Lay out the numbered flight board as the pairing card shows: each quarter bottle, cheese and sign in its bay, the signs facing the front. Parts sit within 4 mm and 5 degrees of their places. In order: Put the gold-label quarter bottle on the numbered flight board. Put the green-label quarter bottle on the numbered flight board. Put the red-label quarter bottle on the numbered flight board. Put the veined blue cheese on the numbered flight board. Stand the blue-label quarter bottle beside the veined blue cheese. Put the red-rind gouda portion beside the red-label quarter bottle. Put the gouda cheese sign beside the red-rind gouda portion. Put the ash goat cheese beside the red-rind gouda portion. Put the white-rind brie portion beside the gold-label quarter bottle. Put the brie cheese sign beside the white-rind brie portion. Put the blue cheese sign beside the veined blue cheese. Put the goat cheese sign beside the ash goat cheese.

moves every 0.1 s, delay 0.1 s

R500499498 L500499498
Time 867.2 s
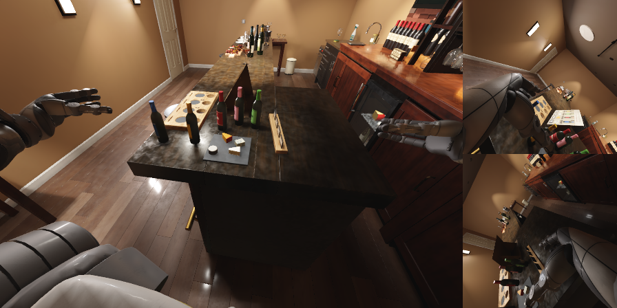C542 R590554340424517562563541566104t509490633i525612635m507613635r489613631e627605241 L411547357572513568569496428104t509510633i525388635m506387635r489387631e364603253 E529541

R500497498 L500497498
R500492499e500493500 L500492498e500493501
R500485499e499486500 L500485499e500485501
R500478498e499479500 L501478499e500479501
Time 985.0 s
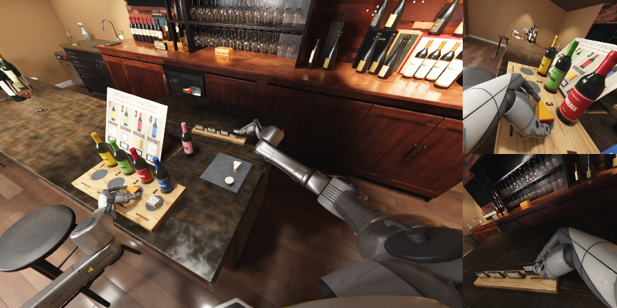C544 R511638441423553534541502591000t517543634i518559635m507548568r489546561e582615322 L396646351534557575591501459036t513485634i516413635m507453580r489456571e370620221 E482544

hold
L498494496e495494501
R500495499 L496487491e491490497
R499476498 L492477483e485484490
R498455496 L488471476500499500500e482480483
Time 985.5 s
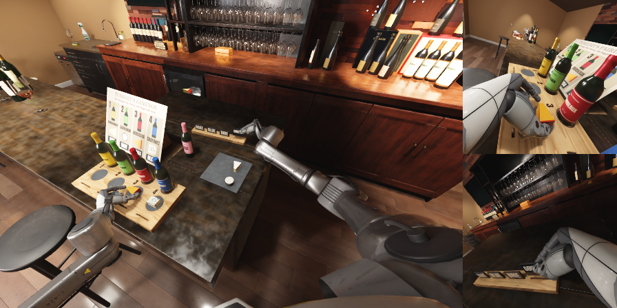C544 R511637441423553534541502591000t517543634i518559635m507548568r489546561e583614322 L395643348534557575591501459036t513485634i516413635m507453580r489456571e366616218 E482544

R497442495 L477471470500495500500e483478478
R497442495 L466477468500490500500e487480475
R497442496 L460481468500487500500e489482473
R497442497 L459482469500487500500e491482474
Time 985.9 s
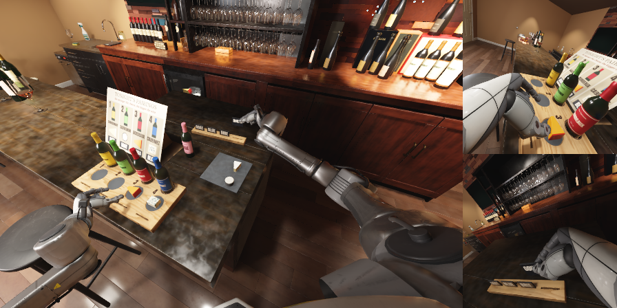C544 R510612440423553535542502591000t517543634i518559635m507548568r489546561e588605328 L381632336525557579595501469036t513485634i516413635m507453580r489456571e360607207 E482544

R497443497 L460482469500487500500
R498443496 L460481469500487500500e501492473
R498442496 L459481468500486500500e502493473
R497442496 L459482467500486500500e501491475
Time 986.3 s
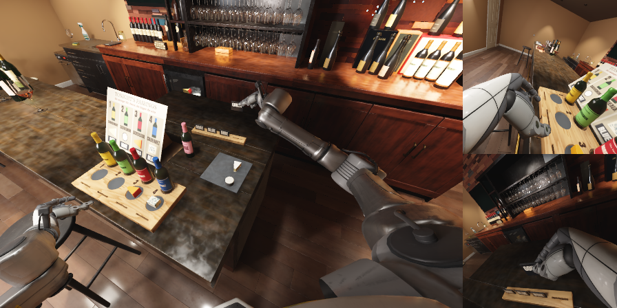C544 R509589439423553534542502591000t517543634i518559635m507548568r489546561e591594333 L364624323511557582599500487036t513485634i516413635m507453580r489456571e359602195 E482544

R497442496 L459482468500486500500e504496477
R496443495 L459482469500486500500e505497478
R493445491 L459482468499486500500e502490480
R487448486 L459481468499486501500e504494482
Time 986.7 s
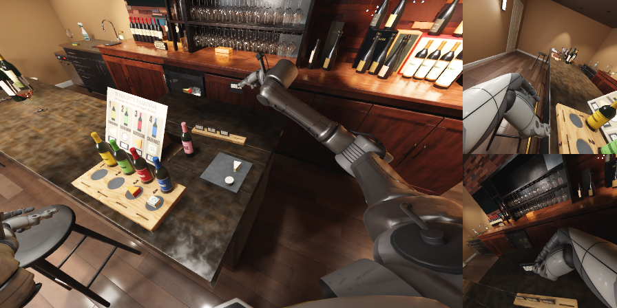C544 R507566437423553534542502591000t517543634i518559635m507548568r489546561e590582339 L347617310496557582600499505036t513485634i516413635m507453580r489456571e360597184 E482544

R477459477 L459481468500486501500e507501484
R467471468 L462483470500487500500
R462484463 L475489480500491500500
R460492462501501500500
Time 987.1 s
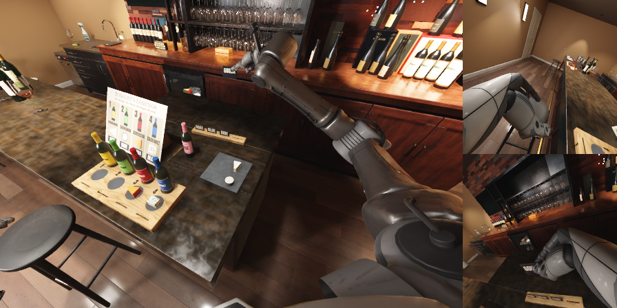C544 R497554428423553534542502591000t517543634i518559635m507548568r489546561e584577344 L333611300484558580598499520036t513485634i516413635m507453580r489456571e362595178 E482544

R459499462e475506507
R459500462e473504507
R459500461e470504507 L501499499
R459500460500500501500e466504507
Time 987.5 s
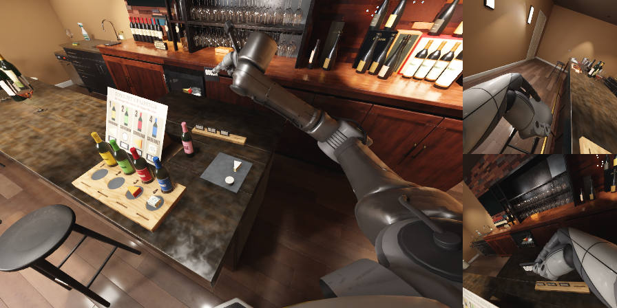C544 R480553412423553536543501590000t517543634i518559635m507548568r489546561e573580346 L332611299482558580598500522036t513485634i516413635m507453580r489456571e362596178 E482544

R459499460e464503506
R460499461500500500500e461502505
R460499461e460499505
R460500461500500500500e458500503
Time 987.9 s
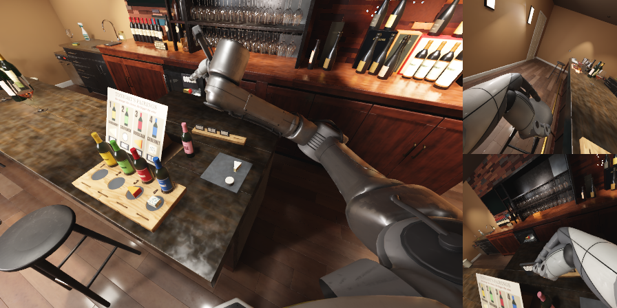C544 R462553396423553537544501590000t517543634i518559635m507548568r489546561e558581349 L332611299482558580598500522036t513485634i516413635m507453580r489456571e362596178 E482544

R460499461e455500501
R460499461500501500500e454497500
R460500460e453496498
R460499460e452495495
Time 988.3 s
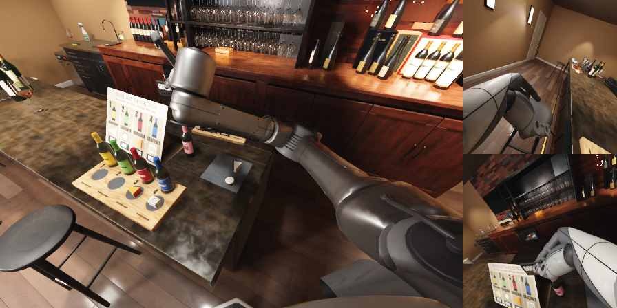C544 R445553381424552538545501589000t517543634i518559635m507548568r489546561e540579349 L332611299482558580598500522036t513485634i516413635m507453580r489456571e362596178 E482544

R460499461500500500500e452496492
R460499461501500501500e453494490
R460499461e453493488
R460498461e454492486
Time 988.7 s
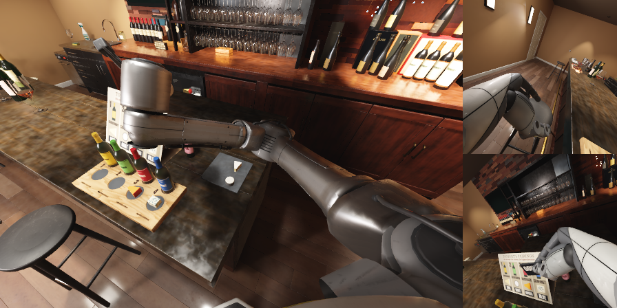C544 R428553365424552539545500589000t517543634i518559635m507548568r489546561e520577345 L332611299482558580598500522036t513485634i516413635m507453580r489456571e363596178 E482544

R460499461500500500500e453491483
R461501461500501500500e454492480
R462508462e459497478
R465517464e465503477
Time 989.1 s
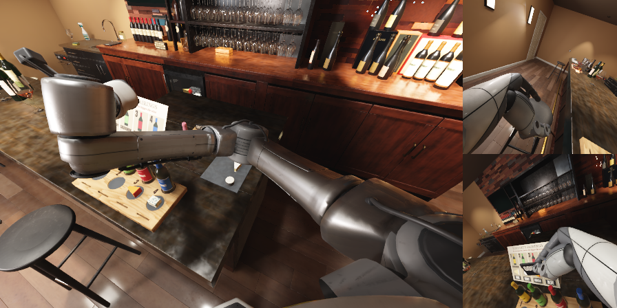C544 R411554349424552539546500589000t517543634i518559635m507548568r489546561e502574337 L332611300482558580598500522036t513485634i516413635m507453580r489456571e363596179 E482544

R473531472501501501500e476511480
R481543480e488520484
R490551489e498526488
R496554493500500500500e505530490
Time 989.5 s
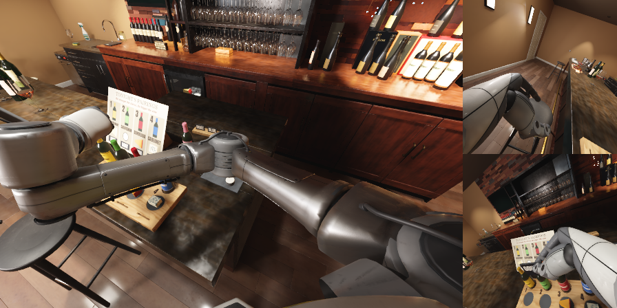C544 R400568339424551541547499588000t517543634i518559635m507548568r489546561e497582331 L333611300482558580598500522036t513485634i516413635m507453580r489456571e363596179 E482544

R499556496500501500500e508525494
R499555496e508521495
R499555496e508522493
R499555496500500500500e506519493
